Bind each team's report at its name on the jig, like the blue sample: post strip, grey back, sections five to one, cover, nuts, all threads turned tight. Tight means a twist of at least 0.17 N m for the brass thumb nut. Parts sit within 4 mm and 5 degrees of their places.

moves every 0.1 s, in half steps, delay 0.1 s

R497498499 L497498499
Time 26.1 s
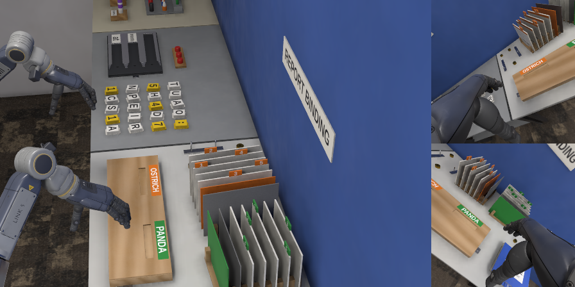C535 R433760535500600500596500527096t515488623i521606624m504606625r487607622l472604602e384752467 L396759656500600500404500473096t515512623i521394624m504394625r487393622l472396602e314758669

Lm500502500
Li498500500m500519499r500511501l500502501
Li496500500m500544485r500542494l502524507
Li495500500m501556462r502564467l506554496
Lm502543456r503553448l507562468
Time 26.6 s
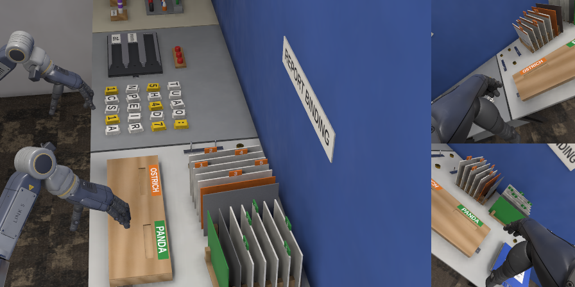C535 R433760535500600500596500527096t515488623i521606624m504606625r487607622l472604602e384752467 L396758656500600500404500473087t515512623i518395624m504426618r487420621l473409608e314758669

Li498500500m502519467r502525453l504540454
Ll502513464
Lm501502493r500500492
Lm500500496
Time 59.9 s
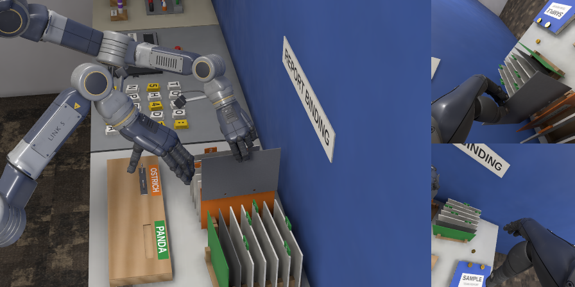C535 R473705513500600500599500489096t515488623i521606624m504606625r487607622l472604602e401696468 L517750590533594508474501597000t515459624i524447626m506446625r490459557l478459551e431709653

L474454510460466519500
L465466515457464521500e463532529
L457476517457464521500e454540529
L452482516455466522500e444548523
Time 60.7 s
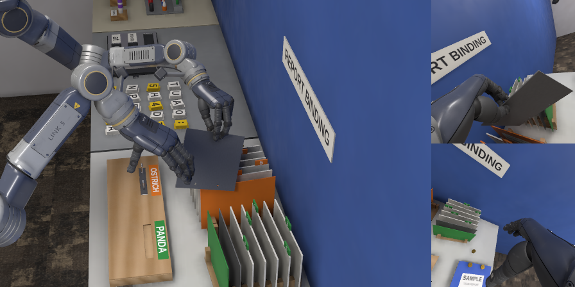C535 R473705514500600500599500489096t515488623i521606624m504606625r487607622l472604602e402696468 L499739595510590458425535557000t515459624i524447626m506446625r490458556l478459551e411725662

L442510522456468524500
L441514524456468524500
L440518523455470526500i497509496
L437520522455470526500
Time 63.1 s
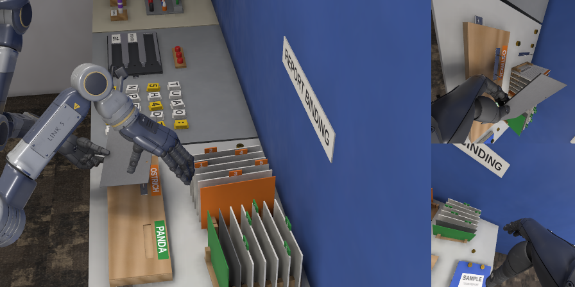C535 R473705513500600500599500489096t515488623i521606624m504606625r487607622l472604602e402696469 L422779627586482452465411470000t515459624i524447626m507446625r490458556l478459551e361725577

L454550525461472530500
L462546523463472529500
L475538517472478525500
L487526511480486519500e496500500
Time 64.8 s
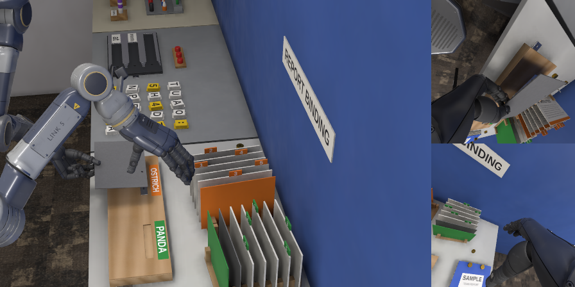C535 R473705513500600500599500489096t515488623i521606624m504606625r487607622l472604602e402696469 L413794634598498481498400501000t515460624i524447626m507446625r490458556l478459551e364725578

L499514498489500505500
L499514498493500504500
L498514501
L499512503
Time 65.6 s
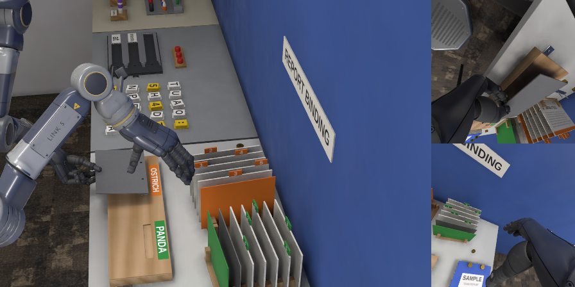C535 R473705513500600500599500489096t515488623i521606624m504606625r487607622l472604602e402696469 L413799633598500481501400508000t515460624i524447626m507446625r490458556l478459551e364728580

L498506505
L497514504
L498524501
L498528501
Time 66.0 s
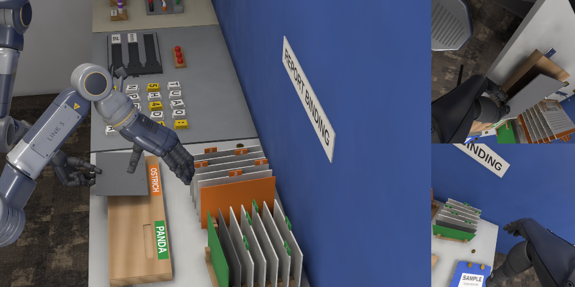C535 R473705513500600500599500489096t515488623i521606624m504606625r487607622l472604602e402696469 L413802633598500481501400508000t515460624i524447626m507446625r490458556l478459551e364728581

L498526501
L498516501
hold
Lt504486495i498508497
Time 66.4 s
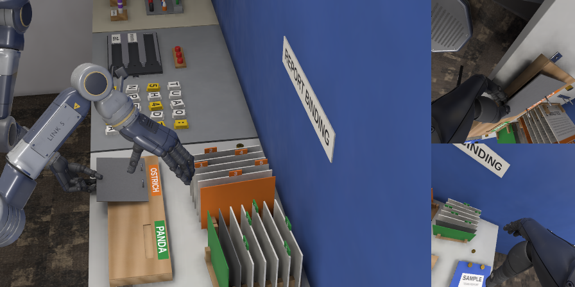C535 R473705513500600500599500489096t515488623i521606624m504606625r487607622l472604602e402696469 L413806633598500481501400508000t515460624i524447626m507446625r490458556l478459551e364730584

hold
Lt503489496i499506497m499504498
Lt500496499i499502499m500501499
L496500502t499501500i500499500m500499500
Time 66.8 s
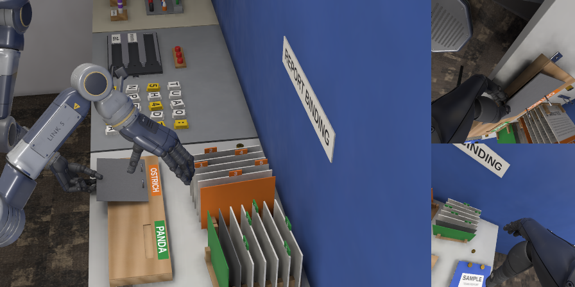C535 R473705513500600500599500489096t515488623i521606624m504606625r487607622l472604602e402696469 L413806633598500481502400508000t516460624i524447626m507446625r490458556l478459551e364730584

Lt500502500i499498500m500498500
Lt500503500i500497500m500497500
Lt500504500i500496500m500496500
Lt500505500i500495500m500495500r500500503l500500503
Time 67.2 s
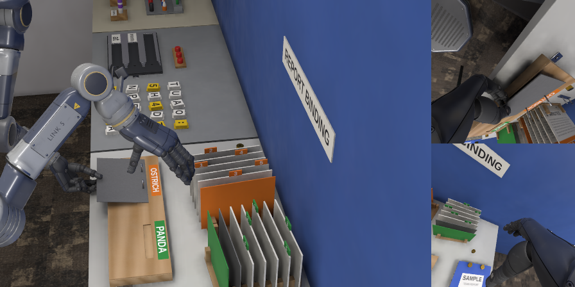C535 R473705513500600500599500489096t515488623i521606624m504606625r487607622l472604602e402696469 L413806633598500481501400508004t516462625i524444626m507443625r490458556l478459551e364730584

Lr500501504l500501503
Lt500502500r500502507l501502506
Lr500500504l500501504
Lr500500504l500500503
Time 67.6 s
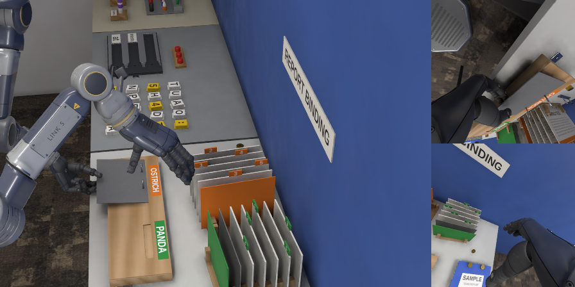C535 R473705513500600500599500489096t515488623i521606624m504606625r487607622l472604602e402696469 L413806633598500481501400508012t515467625i524439626m507439625r490459561l479460556e364730584

L494500501r500500502l500500502
L489500501r500500502
L486502498i500501500r500500502
L481504498r500500502l500500501
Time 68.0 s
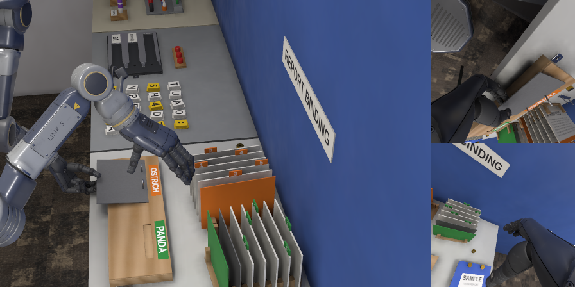C535 R473705513500600500599500489096t515488623i521606624m504606625r487607622l472604602e402696469 L411806633598500481501400508013t515467625i524439626m507439625r490459564l478460558e364730584

L474506497r500501501
L468504498r500501501
L461502497m500501501l501501501
L456500497502502499500
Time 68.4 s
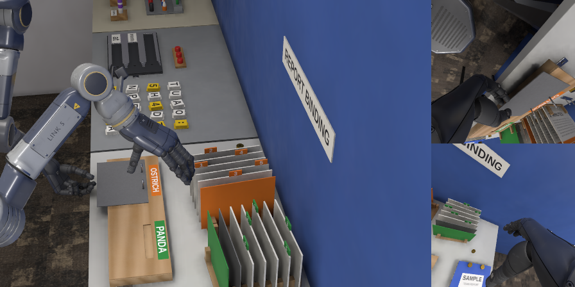C535 R473705513500600500599500489096t515488623i521606624m504606625r487607622l472604602e402696469 L406807632598500481501400508012t515467625i524440626m507439625r490460566l478460559e363730584

L464492500510510493500m500501500
L477484502522520485500
L490478507532530480500
L502472513537536475500
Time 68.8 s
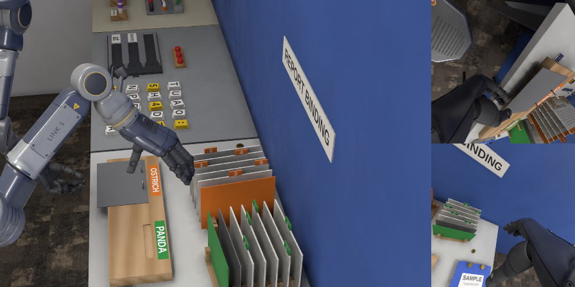C535 R473705513500600500599500489096t515488623i521606624m504606625r487607622l472604602e402696469 L399805631595496470494400497012t515467625i524440626m507440625r490460566l479461560e361731586

L511470514538538473500
L521470516539538470500e495520531
L532470516539540470500
L538468515537540471500
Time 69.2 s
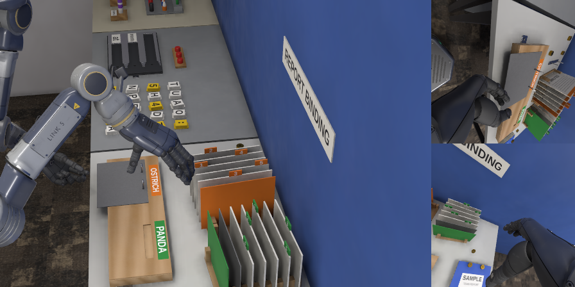C535 R473705513500600500599500489096t515488623i521606624m504606625r487607622l472604602e402696469 L402798633581490442469409473012t515467625i524440626m507440625r490460566l479461560e358735591

L542468513536538469500
L548468512536538469500
L552468510536538469500
L556468510536538469500
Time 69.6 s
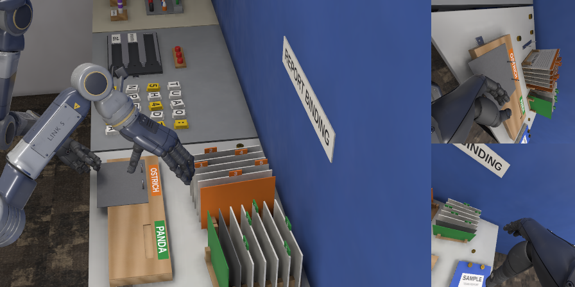C535 R473705513500600500599500489096t515488623i521606624m504606625r487607622l472604602e402696469 L412791634557494418441428464012t515467625i524440626m507440625r490460566l479461560e357739599

L559468507534538470500
L561468506534538470500
L564468504534536470500
L565468502534536470500
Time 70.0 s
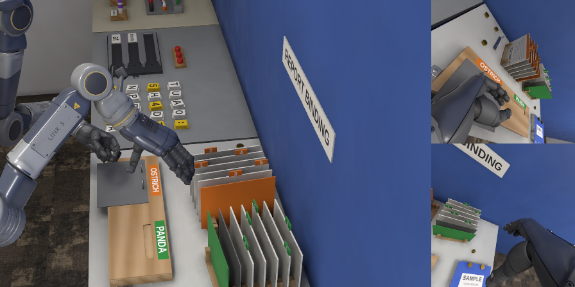C535 R473705514500600500599500489096t515488623i521606624m504606625r487607622l472604602e402696469 L424785635531507405417454469012t515467625i524440626m507440625r490460566l479461560e359742608

L566468499534538470500
L568468498533538468500
L572470496533536468500
L573470494533536468500
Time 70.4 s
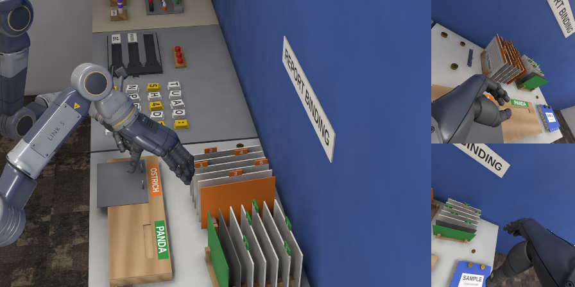C535 R473705514500600500599500489096t515488623i521606624m504606625r487607622l472604602e402696469 L438779635507528404402482488012t515467625i524440626m507440625r490460566l479461560e364745620

L572470492534536470500
L573470489533536471500
L573472486532536469500
L575472486533534468500
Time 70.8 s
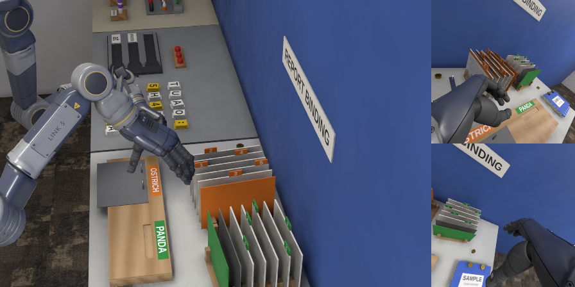C535 R473705514500600500599500489096t515488623i521606624m504606625r487607622l472604602e402696469 L454774633490552415401505515012t515467625i524440626m507440625r490460566l479461560e374746632

L574472484533534468500
L575474481532536469500
L577476480532536469500
L576476478533534466500e569470537
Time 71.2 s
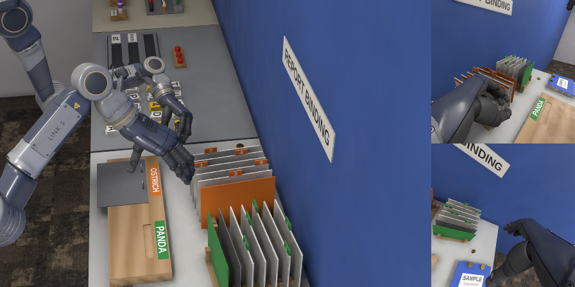C535 R473705514500600500599500489096t515488623i521606624m504606625r487607622l472604602e402696468 L471769630484574434413520544012t515467625i524440626m507440625r490460566l479461560e388743642

L575478477533534466500e569466531
L576480474533534468500e573462522
L576484470533534468500e574458515
L576486470531532467500
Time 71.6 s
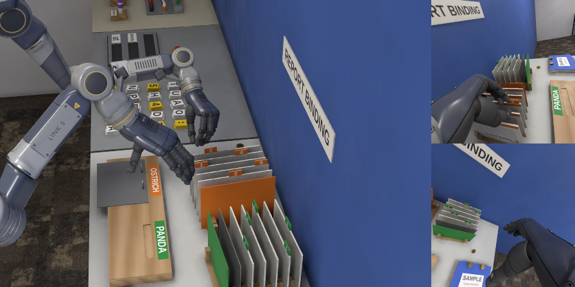C535 R473705514500600500599500489096t515488623i521606624m504606625r487607622l472604602e402696468 L489765625490591459434525571012t515467625i524440626m507440625r490460566l479461560e404736649

L576490470531532467500
L575496468533532466500
L572504465532530465500
L564512467528528466500
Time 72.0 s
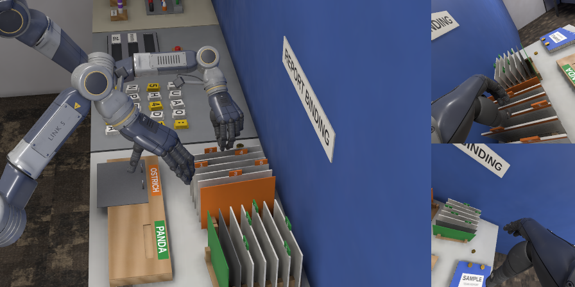C535 R473705514500600500599500489096t515488623i521606624m504606625r487607622l472604602e402696468 L507765619506598483460518590012t515467625i524440626m507440625r490460566l479461560e419725649

L544524476522520472500
L526530485515512480500
L509520496505506488500
L500504500
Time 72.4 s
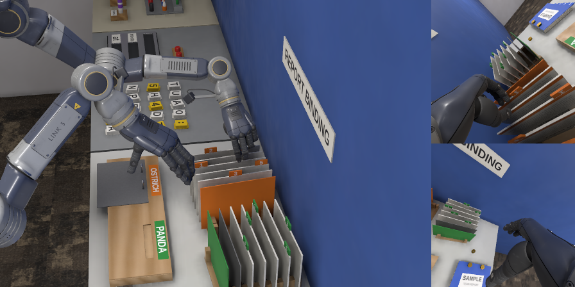C535 R473705513500600500599500489096t515488623i521606624m504606625r487607622l472604602e401696468 L517770615522597495476510596012t515467625i524440626m507440625r490460566l479461560e426719644

hold
hold
hold
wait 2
L495496498
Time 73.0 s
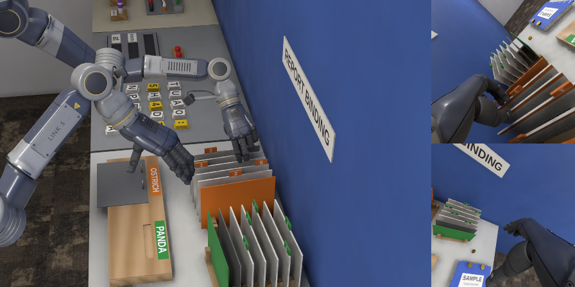C535 R473705514500600500599500489096t515488623i521606624m504606625r487607622l472604602e401696468 L517770615523597495476511596012t515467625i524440626m507440625r490460566l479461560e426719644

hold
hold
hold
L497514499
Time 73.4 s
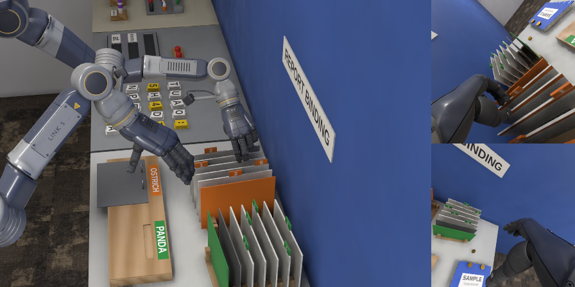C535 R473705514500600500599500489096t515488623i521606624m504606625r487607622l472604602e401696468 L517770614523597495476511596012t515467625i524440626m507440625r490460566l479461560e426720644

L499528498502500499500
L498534496
L497532499
L496526500501500502500
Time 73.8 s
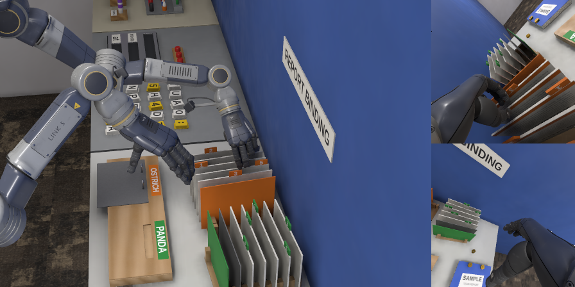C535 R473705514500600500599500489096t515488623i521606624m504606625r487607622l472604602e402696468 L517776614523597495476510596012t515467625i524440626m507440625r490460566l479461560e426720643

L496520500
L496514500
L496508502
hold
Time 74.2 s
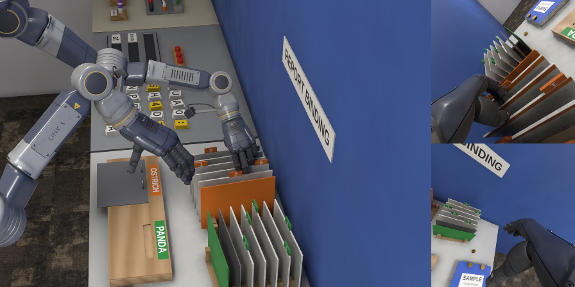C535 R473705514500600500599500489096t515488623i521606624m504606625r487607622l472604602e401696468 L517781614522597496476510597012t515467625i524440626m507440625r490460566l479461560e427718642

L497498499
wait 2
Lt500495500i500505500m500504501
Lt500494500i500506500
Li500506500m500505500
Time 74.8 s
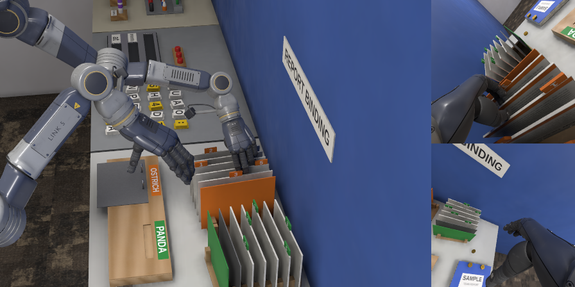C535 R473705514500600500599500489096t515488623i521606624m504606625r487607622l472604602e402696468 L517781614522597496476510597010t515466625i524441626m507441625r490460566l479461560e428718641

Lt500494499i500506499m500507499
Li500503499m499503499
Lt501486495i498507497m499506497r500500498l500499498
Lt502477490i497510495m499509494r500500497l501500497
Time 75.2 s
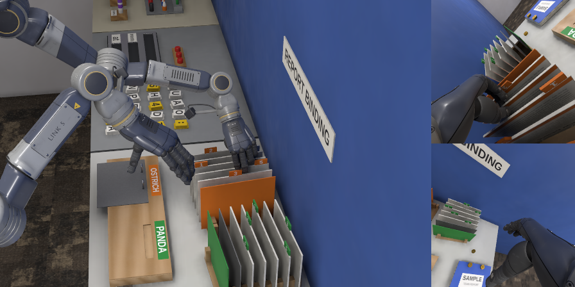C535 R473705514500600500599500489096t515488623i521606624m504606625r487607622l472604602e401696468 L517781614522597496476510597001t515462625i524446626m507446626r490460566l479461560e428718641

L496496502t503475489i497511495m499511494
Li497512495r500500497l501500497
L496490500i497513495m499512494r500500497
L496484500l500500497
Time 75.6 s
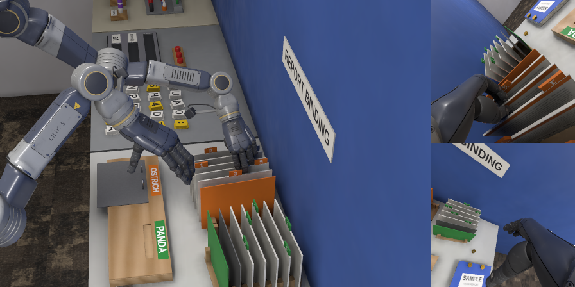C535 R473705514500600500599500489096t515488623i521606624m504606625r487607622l472604602e401696468 L517781614522597496476510597000t515460624i523446625m506446625r490460563l479461557e428718641

L496476500r500500497l500500498
L496466500
L496452502r500500497l500499498
L496440502
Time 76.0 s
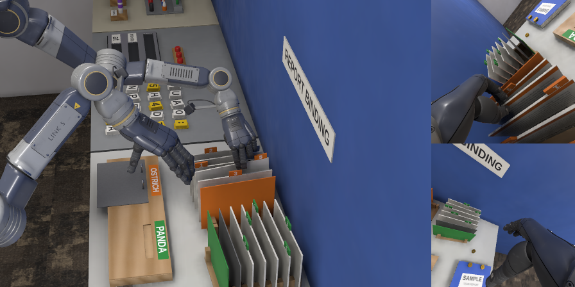C535 R473705514500600500599500489096t515488623i521606624m504606625r487607622l472604602e401696468 L517776614522597496476510597000t516460624i523447626m509446625r491460560l479461554e427719642

L497428499
L497418499r499499499l500499499
L497410499
L496410500496498502500e511480514
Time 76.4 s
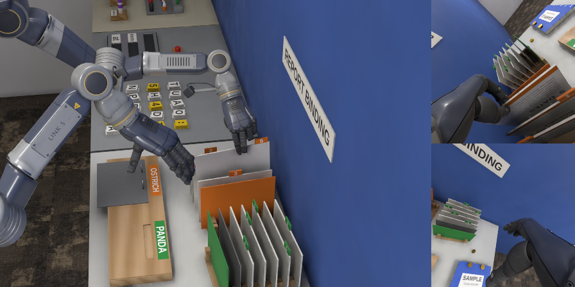C535 R473705514500600500599500489096t515488623i521606624m504606625r487607622l472604602e401696468 L517761614523597496476510597000t516460624i523447626m509447625r491460558l479460552e426719645

L496436502482488509500i498512495r500499499l500499499
L500464504468478516500
L500480504458472523500
L498480505454470525500r500498499
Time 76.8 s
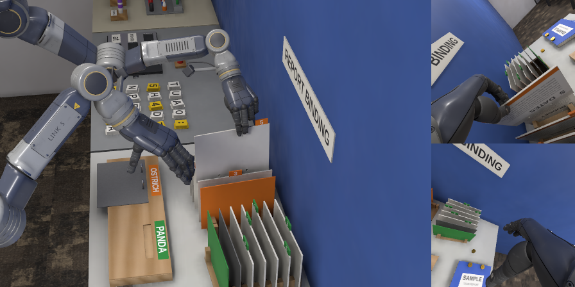C535 R473705514500600500599500489096t515488623i521606624m504606625r487607622l472604602e402696468 L517748614517597485466520592000t516460624i524447626m509446625r490459557l478458551e427717647

L495480503452470525500
L494480501452470525500
L493478499452470525500
L491480495452472525500
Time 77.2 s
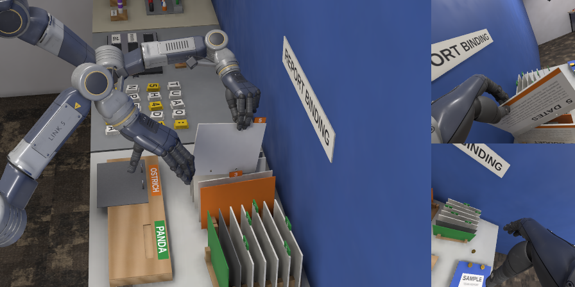C535 R473705514500600500599500489096t515488623i521606624m504606625r487607622l472604602e402696468 L517743613506589454442540571000t515460624i524447626m509446626r490457556l478458551e426719646

L490480494452472525500t504477490m496514493
L489482492451472528500
L487484491451472528500
L484484490451474528500
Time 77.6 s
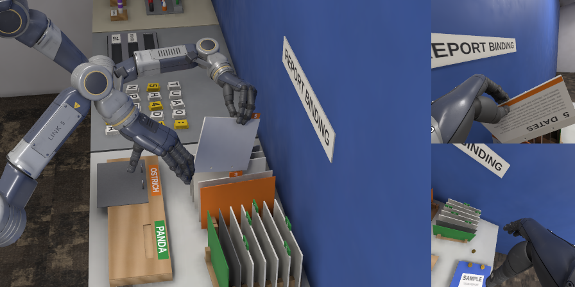C535 R473705514500600500599500489096t515488623i521606624m504606625r487607622l472604602e402696468 L515738611503568427420546539000t514459624i525446626m505446626r490457556l478458551e420726644

L481482489451474528500t506477490i496513494m501512493
L479482488452474530500
L476486487452476530500e447534477
L474486484452476530500
